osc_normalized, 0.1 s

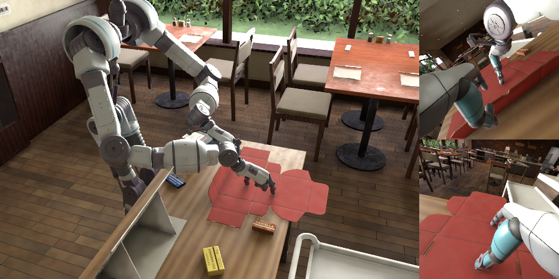R 802 -225 21, 4 35 -94, 99 -13 -1, 70, tips 25 -3 154, 21 119 155, 9 55 81. L 634 -146 74, 29 -6 -95, -94 14 -30, 26, tips 24 -27 132, 25 -91 135, 9 -54 93. Base. Camera 1056 -1509 1111, -30 78 -54, 94 35 -1

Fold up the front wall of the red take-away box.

[0.000, 0.000, 0.000, 0.000, 0.000, 0.000, 0.08, 0.000, 0.024, 0.000, 0.000, -0.025, 0.005, 0.000, 0.000, 0.000, 0.075, -0.006, -0.009, -0.006, -0.009, -0.054, 0.60, 0.000, 0.000, 0.000, 0.000, 0.000, 0.000, 0.000, 0.000, 0.000, 0.000, 0.000, 0.000]
